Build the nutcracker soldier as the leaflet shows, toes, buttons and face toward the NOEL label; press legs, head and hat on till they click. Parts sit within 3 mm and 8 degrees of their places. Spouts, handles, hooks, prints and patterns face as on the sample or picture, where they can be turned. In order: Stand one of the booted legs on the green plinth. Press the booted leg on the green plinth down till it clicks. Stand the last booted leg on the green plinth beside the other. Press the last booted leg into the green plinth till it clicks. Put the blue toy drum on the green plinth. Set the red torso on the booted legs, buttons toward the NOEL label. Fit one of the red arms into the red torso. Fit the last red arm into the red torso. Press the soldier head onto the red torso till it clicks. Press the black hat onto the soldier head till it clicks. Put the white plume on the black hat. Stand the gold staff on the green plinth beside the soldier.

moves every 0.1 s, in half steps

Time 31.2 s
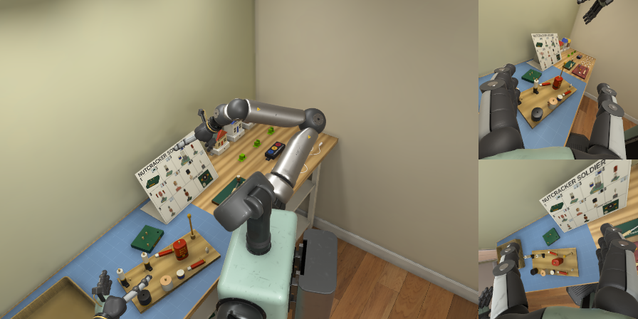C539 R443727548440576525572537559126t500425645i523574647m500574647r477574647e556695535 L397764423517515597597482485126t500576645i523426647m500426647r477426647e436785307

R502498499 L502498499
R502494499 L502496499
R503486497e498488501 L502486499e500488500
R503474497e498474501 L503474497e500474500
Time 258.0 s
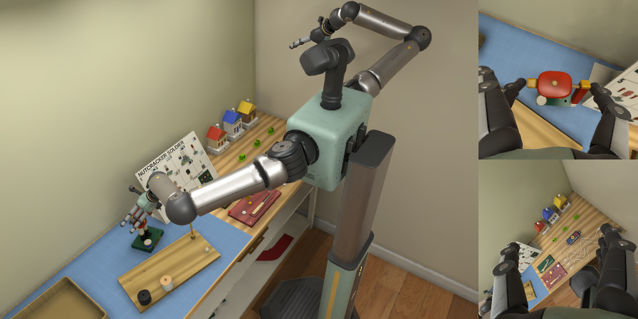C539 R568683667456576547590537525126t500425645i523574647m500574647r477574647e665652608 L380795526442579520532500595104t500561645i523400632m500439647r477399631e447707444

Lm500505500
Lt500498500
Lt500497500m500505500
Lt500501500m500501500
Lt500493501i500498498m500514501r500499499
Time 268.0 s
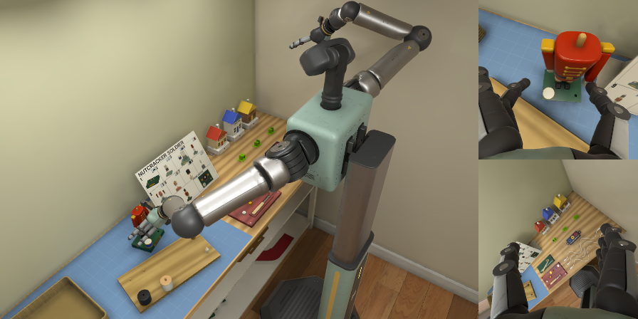C539 R568683667456576547590537525126t500425645i523574647m500574647r477574647e665652608 L387806519434571525535500594092t500556645i523398629m500446647r477399631e452712436

L477512507e490504524
L483508505
L490502502
L497500499
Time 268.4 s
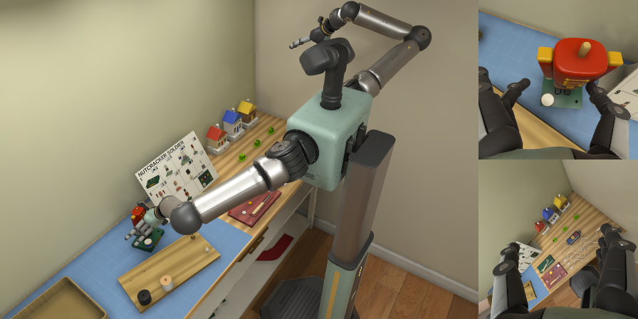C539 R567683667456576547590537525126t500425645i523574647m500574647r477574647e665652608 L383808520434571525535500594092t500556645i523398629m500446647r477399631e451712439

L507496497
L523492497
L539484499
L549474508
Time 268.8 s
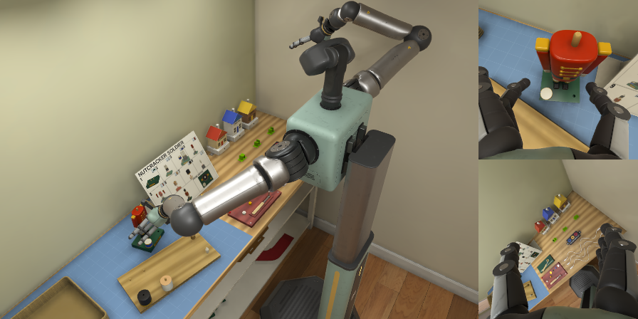C539 R567683667456576547590537525126t500425645i523574647m500574647r477574647e665652608 L388807520434571525535500594092t500556645i523398629m500446647r477399631e451711437

L546468511
L535472511
L523482508
L510492502
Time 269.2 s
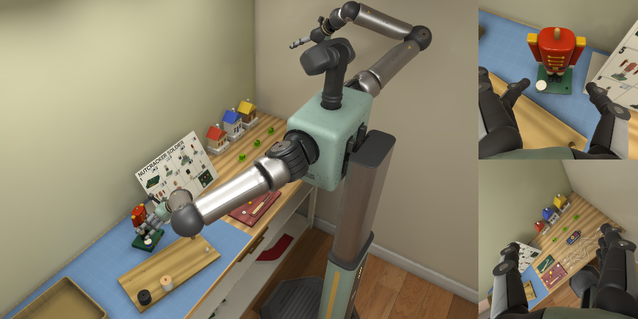C539 R568683667456576547590537524126t500425645i523574647m500574647r477574647e665652609 L395801522434571525535500594092t500556645i523398629m500446647r477399631e452710435

hold
hold
hold
L506500484499496492500t500497500m500503500r500498498
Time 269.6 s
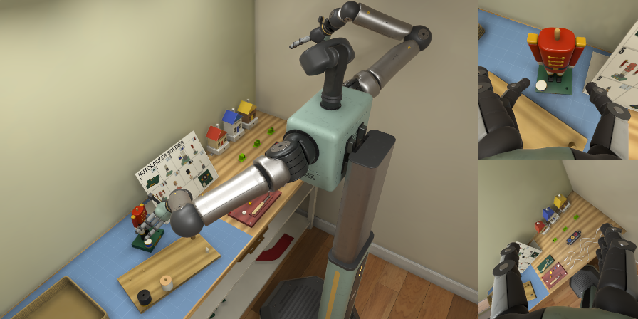C539 R567683667456576547590537525126t500425645i523574647m500574647r477574647e665652609 L395801522434571524534500594092t500556645i523398629m500446647r477399631e452710435

L512502467501490482500t500494500m500506500
L515504446501484471500t500490500m500509500
L521506431502478462500t500490500m500511500
L524506417501472456500t500492500m500511500
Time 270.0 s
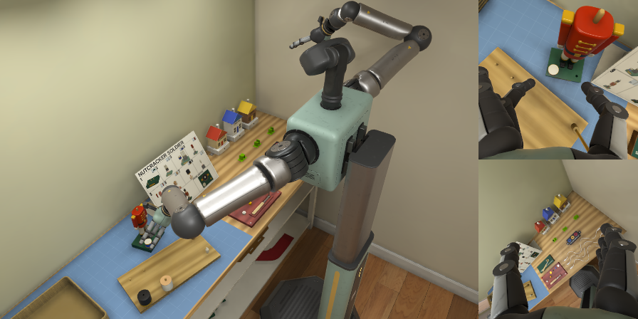C539 R568683667456576547590537525126t500425645i523574647m500574647r477574647e665652608 L399803510449584517520492598073t500547645i523398629m500456647r477400632e453707431

L525508409501470450500t500494500m500505500
L526510405500470448500t500495500m500505500
L526510405502470447500t500494500m500504500
L524512408502470447500t500499500m500509499r500498498
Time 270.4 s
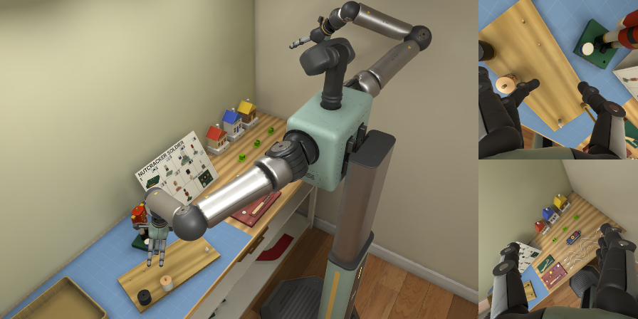C539 R568683667456576547590537525126t500425645i523574647m500574647r477574647e665652609 L405806489481598510494488599061t500541645i523398629m500462647r477400632e456703426

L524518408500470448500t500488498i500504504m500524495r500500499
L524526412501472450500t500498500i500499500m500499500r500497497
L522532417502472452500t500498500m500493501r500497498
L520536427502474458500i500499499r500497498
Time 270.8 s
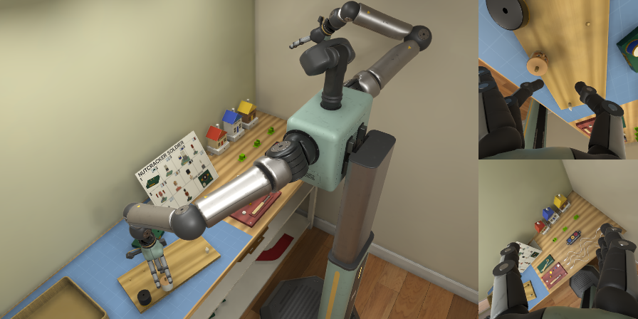C539 R568683667456576547590537525126t500425645i523574647m500574647r477574647e665652609 L409811473512599510472494596051t500537645i523398630m500468646r477401632e454704428

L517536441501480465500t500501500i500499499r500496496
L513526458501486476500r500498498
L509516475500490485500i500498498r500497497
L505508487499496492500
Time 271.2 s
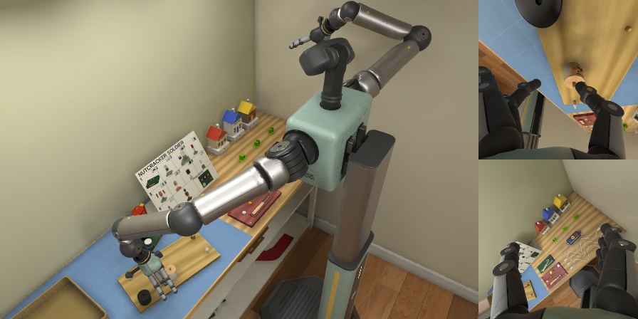C539 R567683667456576547590537525126t500425645i523574647m500574647r477574647e665652609 L412818463531594514460500592056t500538645i523399631m500464646r477400631e451710436

hold
hold
hold
L506496515500496500500
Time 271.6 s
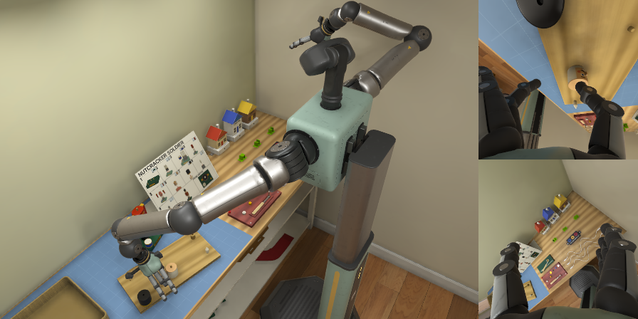C539 R568683667456576547590537525126t500425645i523574647m500574647r477574647e665652608 L412818463532594513460501592056t500538645i523399631m500464646r477400631e451711438

L509494531500492500500
L513494547498490501500
L516494554498488501500
L513494547500490500500
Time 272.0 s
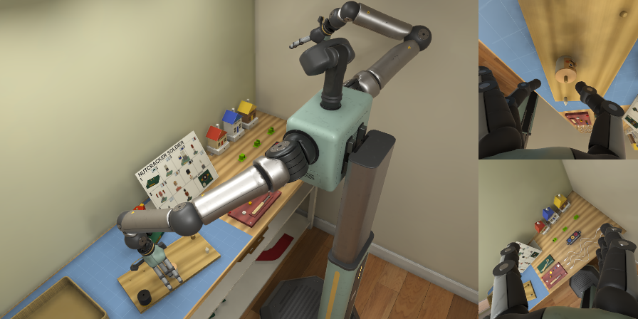C539 R567683667456576547590537525126t500425645i523574647m500574647r477574647e665652609 L415817472530594515454501589056t500538645i523399631m500464646r477400631e451711437

L509494531500492500500
L505496517
hold
hold
hold
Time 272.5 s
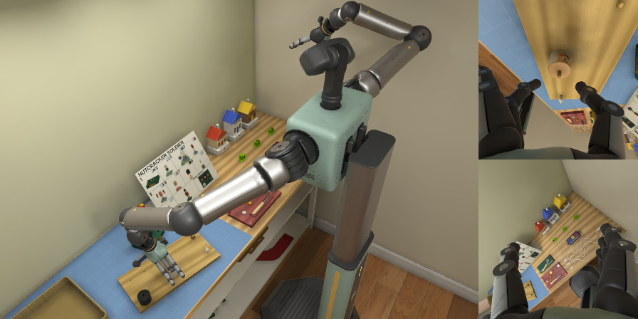C539 R567683667456576547590537525126t500425645i523574647m500574647r477574647e665652609 L415816476530594516450501587056t500538645i523399631m500464646r477400631e451711437

L504514498
L503530501
L503538501
L502538499
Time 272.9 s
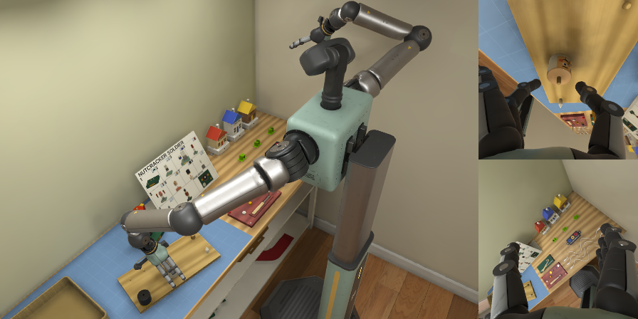C539 R568683667456576547590537525126t500425645i523574647m500574647r477574647e665652609 L416822477530594516450501587056t500538645i523399631m500464646r477400631e451714440

L502534499
L502526499
L502512499
L502502499
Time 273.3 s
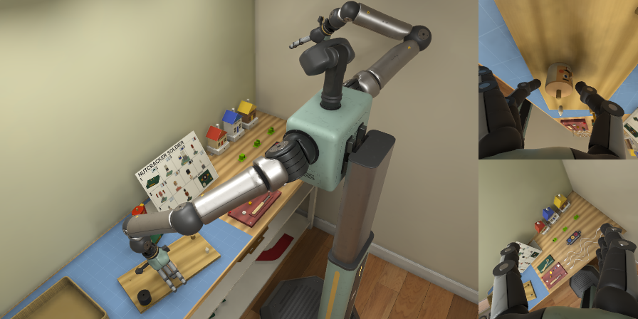C539 R567683667456576547590537525126t500425645i523574647m500574647r477574647e665652608 L416828477530594516450501587056t500538645i523399631m500464646r477400631e451717443

hold
Lt500498500i500498498m500502500r500498498
Lt500495500m500505500
hold
Lt500495500m500505500r500497497
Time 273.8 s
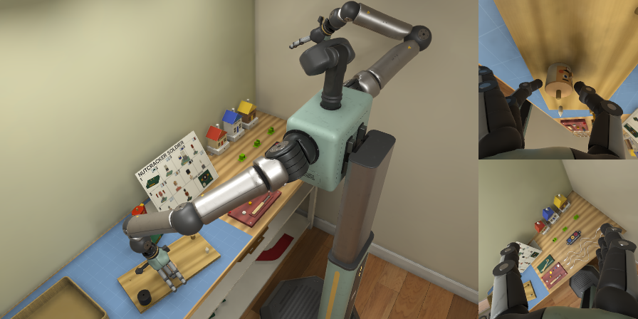C539 R567683667456576547590537525126t500425645i523574647m500574647r477574647e665652608 L416828477530594516450501587050t500535645i523400631m500467647r477401632e451717443

Lt500495500m500505500
Lt500495500m500505500
Lt500495500m500505500
Lt500499500m500501500
Lt500488497i500499499m500518495r500498498
Lt500476492i500502502m500536485r500501501
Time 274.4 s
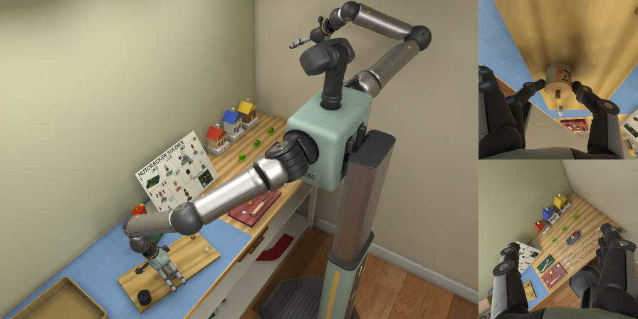C539 R567683667456576547590537525126t500425645i523574647m500574647r477574647e665652608 L416828477530594516450501587040t500530645i523400631m500472647r477401632e451717443

Lt500467486i500505504m500546475r500504503
Li500507505r500506504
Lt500467486i500507505m500546475r500506504
Li500507505r500507504
Li500507504r500507504
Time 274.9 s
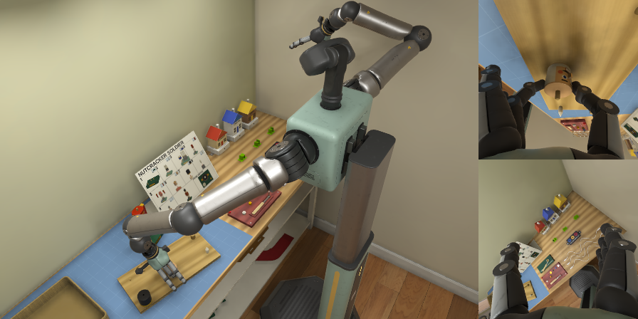C539 R567683667456576547590537525126t500425645i523574647m500574647r477574647e665652608 L416828477530594516450501587037t500528644i523410639m500474646r477410639e451717443

L502496499i500507504r500507504
L501482502500496500500i500505503r500507504
L498464505498490501500i500506503r500507504
L490456513490474502500r500507503
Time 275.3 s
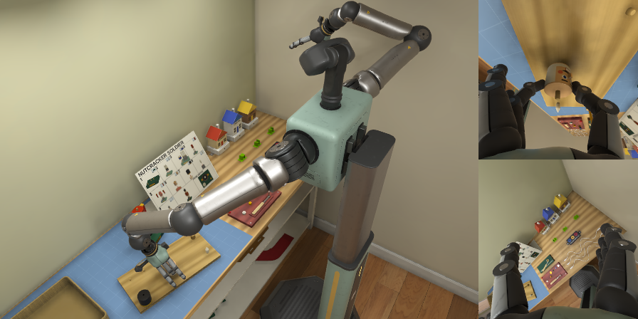C539 R567683667456576547590537525126t500425645i523574647m500574647r477574647e665652608 L415824477529594516447502585037t500528644i523416642m500474646r477417643e451715440

L482456520484456504500e498476486
L478458526484446504500i500504502r500503501
L477456527482442503500
L477456529482440503500
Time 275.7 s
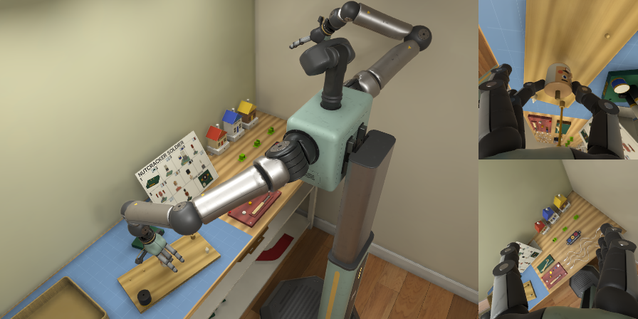C539 R568683667456576547590537525126t500425645i523574647m500574647r477574647e665652609 L409814483519597513417509554037t500528644i523421645m500474646r477422645e451711438

L475456530484440504500
L475456528484440504500
L477456529484440504500e491484515
L477456529487440505500e487476516
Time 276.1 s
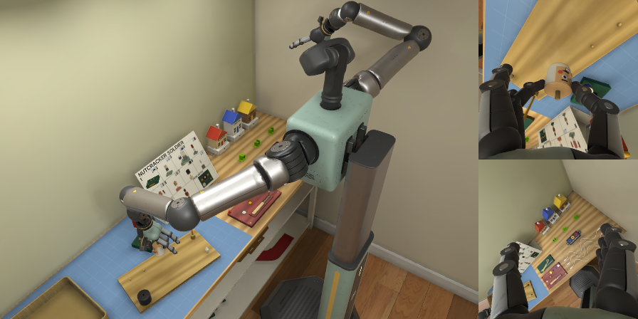C539 R567683667456576547590537525126t500425645i523574647m500574647r477574647e665652609 L403805489510599509401509511037t500528644i523422645m500474646r477422645e449708439

L477456529488440507500e489472515
L475456530490438508500e488478518
L475456530490438508500
L477456527493438509500
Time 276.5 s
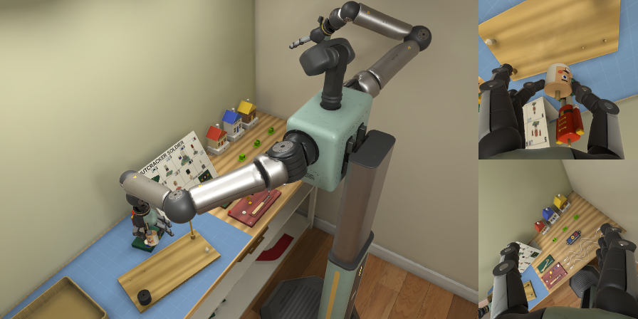C539 R568683667456576547590537525126t500425645i523574647m500574647r477574647e665652608 L397795496501600504406502466037t500528644i523422645m500474646r477422645e447703443

L475456530495438509500e488470524
L475456530496438510500e484464530
L475454528496440512500e486464530
L477456529498440512500e489464531
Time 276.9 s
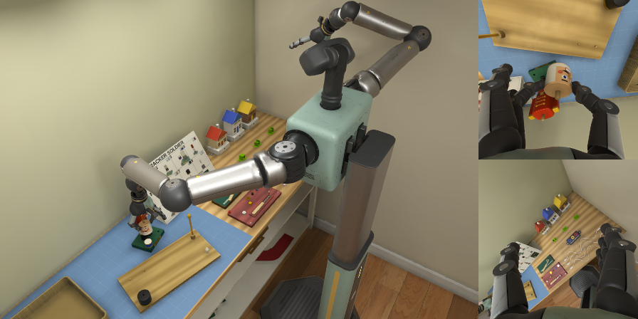C539 R567683667456576547590537525126t500425645i523574647m500574647r477574647e665652609 L392787501492600500427495432037t500528644i523422645m500474646r477422645e444697448

L475456530501438513500e488464533
L475460530501438513500e488468540
Re498498501 L475464528502438514500e489472541
L474470530502440516500e489480541
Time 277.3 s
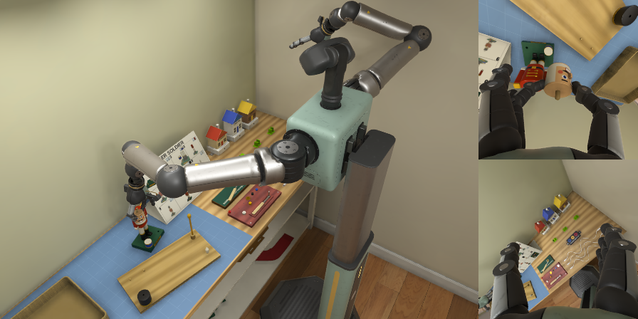C539 R568684667456576547590537525126t500425645i523574647m500574647r477574647e665652608 L385778509482598495472490405037t500528644i523422645m500474646r477422645e442690455

L472478531504440516500e491486547
L470484532506440515500e493486551
L471490534507442517500e494498552
L472496531507446517500e495508552
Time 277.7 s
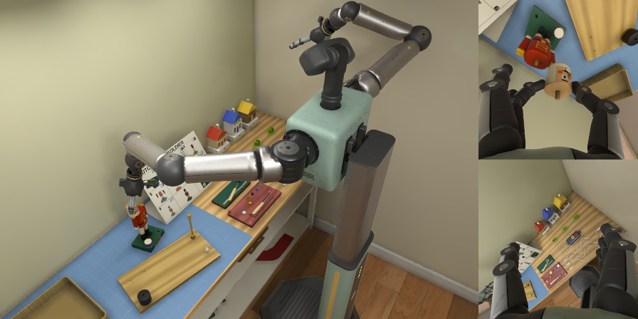C539 R568684667456576547590537525126t500425645i523574647m500574647r477574647e665652608 L379775515474596490511493401037t500528644i523422645m500474646r477422645e441687466

L475498528509452516500e496508554
L482498520507464512500
L489498511504476509500
L495500504502488504500
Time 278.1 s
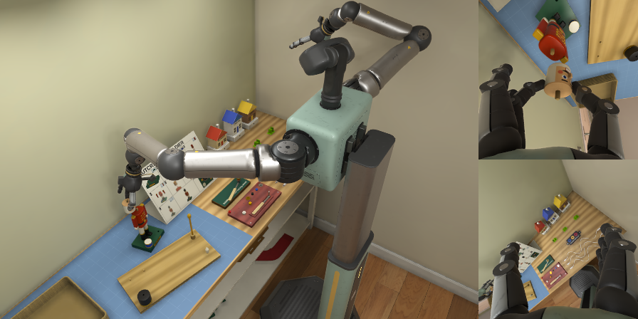C539 R568684667456576547590537525126t500425645i523574647m500574647r477574647e666652608 L374775520469594487540500408037t500528644i523422645m500474646r477422645e440689473

hold
hold
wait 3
L503496497
hold
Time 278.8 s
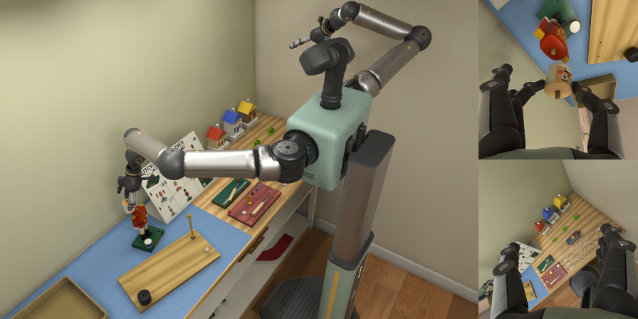C539 R568684667456576547590537525126t500425645i523574647m500574647r477574647e666652608 L374775520469594487540500408037t500528644i523422645m500474646r477422645e440689474

hold
hold
L509502507
L518508516
L523510525502502499500
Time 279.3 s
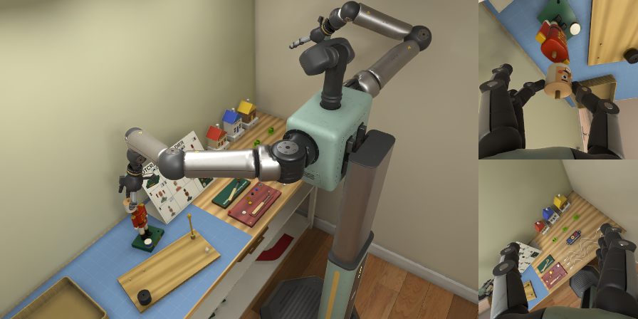C539 R568683667456576547590537525126t500425645i523574647m500574647r477574647e665652608 L375776521469594487540500408037t500528644i523422645m500474646r477422645e440689475

L525510524
L520510516
L510510504
L502510499
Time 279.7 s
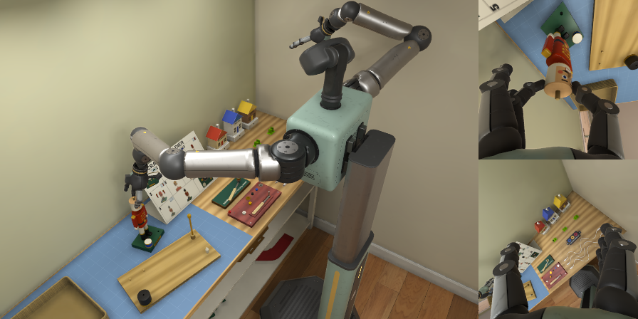C539 R568684667456576547590537524126t500425645i523574647m500574647r477574647e665652608 L379778526469594488539501408037t500528644i523422645m500474646r477422645e440691476

L501510497
L501508497
L502506499
hold
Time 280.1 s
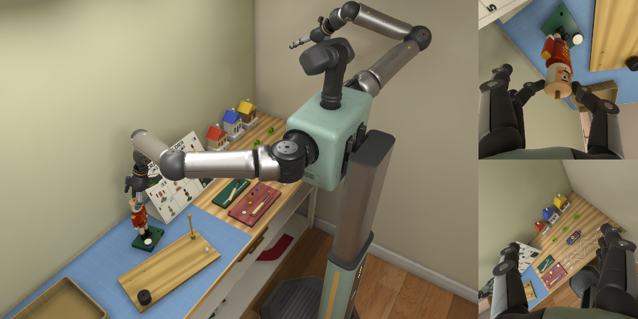C539 R568683667456576547590537525126t500425645i523574647m500574647r477574647e666652608 L379780526469594488539501408037t500528644i523422645m500473646r477422645e440692476

hold
hold
L501510497
L501518497
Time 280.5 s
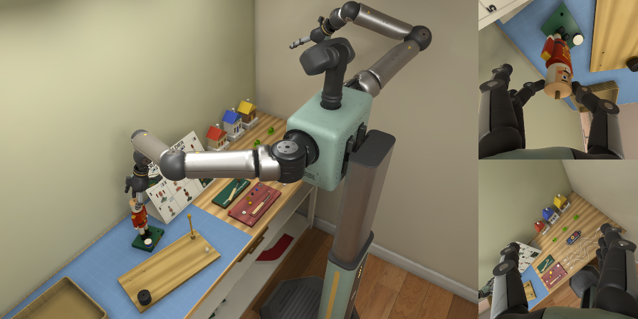C539 R568684667456576547590537525126t500425645i523574647m500574647r477574647e665652608 L379781526469594488539501408037t500528644i523422645m500473646r477422645e440692476

L502522495
L502522495
L501528493
L501532493
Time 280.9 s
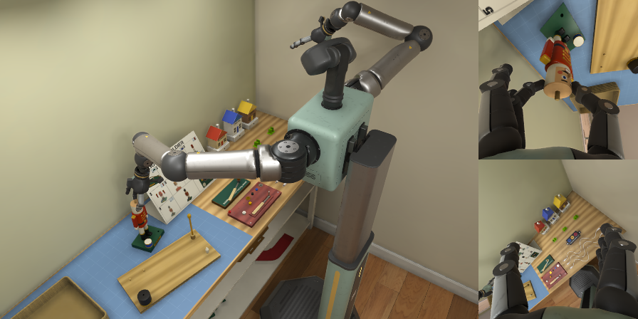C539 R568684667456576547590537524126t500425645i523574647m500574647r477574647e665652609 L380783526468594488539502408037t500528644i523422645m500473646r477422645e440694477

hold
L501524493
hold
hold
L500512494
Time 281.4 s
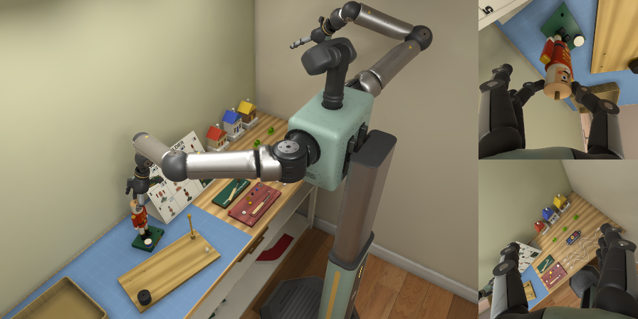C539 R568684667456576547590537525126t500425645i523574647m500574647r477574647e665652609 L380783526468594488539502408037t500528644i523422645m500473646r477422645e440694477

L500504494t500476491m500537484
L500502496t500491498m500514497
Lt500501500m500501500
L502502495500500500500m500500501
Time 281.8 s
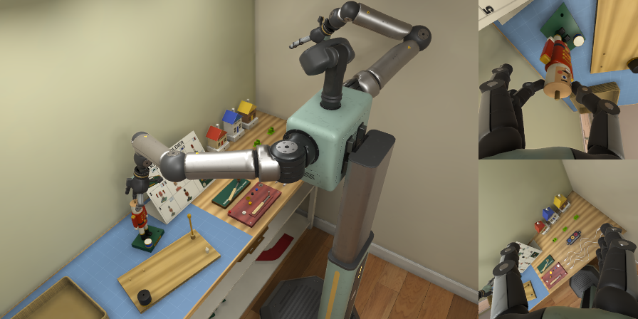C539 R567684667456576547590537524126t500425645i523574647m500574647r477574647e665652609 L379783526469594488539501408039t500529644i523422645m500472646r477422645e440693477

Lm500501500
Lt500501500m500501500
Lt500503500i500498499m500498499r500498499
Lt500508500i500491495m500494499r500491495
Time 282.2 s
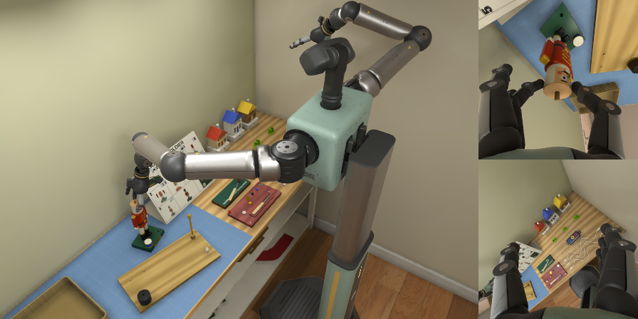C539 R568683667456576547590537524126t500425645i523574647m500574647r477574647e665652608 L379784526469594488539501408044t500531644i523421645m500469646r477422644e440694476

Lt500509501i500486492m500492500r500486493
Lt500506501i500484490m500494500r500482489
Li500487491m500498500r500486491
Li500489492r500490492
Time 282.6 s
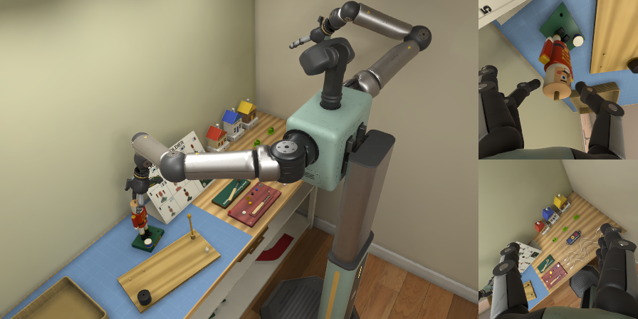C539 R568683667456576547590537525126t500425645i523574647m500574647r477574647e666652608 L379784526469594488539501408057t500538645i523406636m500463646r477405635e440694476

L501496497i500492494r500493495
L501486497
L502472499
L502458499
